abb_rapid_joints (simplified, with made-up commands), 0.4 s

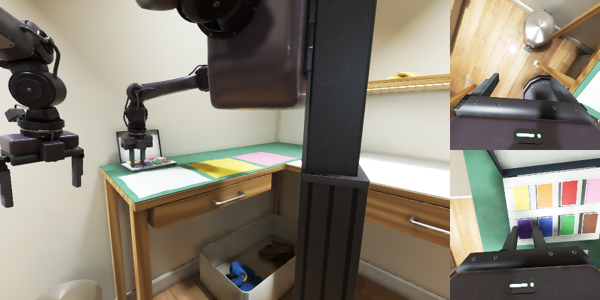R joints 82 16 -99 62 -72 -11 157, 603 -104 827, 16 -6 -98, -36 -93 0, 29. L joints 62 67 -71 116 -81 -20 135, 434 281 872, 18 0 -98, 0 -100 0, 110. Torso joints 722. Base. Camera -93 490 1031, 43 -89 -17, -90 -44 0
T_ROB_R: MoveAbsJ [81.6,15.6,-98.9,62.0,-72.4,-11.4,157.5], v10, fine, tool0;
T_ROB_R: g_MoveTo 29.2;
T_ROB_L: MoveAbsJ [61.6,67.2,-70.8,116.2,-80.7,-20.3,134.7], v10, fine, tool0;
T_ROB_L: g_MoveTo 110.0;
Set_torso [722.3];
Set_base [0.0,0.0,0.0];

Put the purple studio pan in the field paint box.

T_ROB_R: MoveAbsJ [81.6,15.6,-99.0,61.8,-72.3,-11.3,157.4], v10, fine, tool0;
T_ROB_R: g_MoveTo 44.2;
T_ROB_L: MoveAbsJ [61.6,67.1,-70.8,116.1,-80.7,-20.3,134.7], v10, fine, tool0;
Set_base [0.1,0.0,0.0];
